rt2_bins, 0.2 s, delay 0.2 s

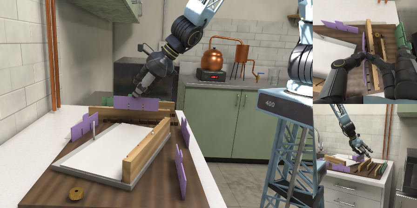R 567 -318 147, 47 -36 -81, -52 -85 8, 0, tips 0 -10 175, 30 102 174, 0 9 178, -30 98 175. Camera 865 461 331, -42 -87 -26, -90 42 6

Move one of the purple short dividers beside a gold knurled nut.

0 133 107 130 127 129 129 255 128 128 128 128 128 128 128 128 128 128 128 128
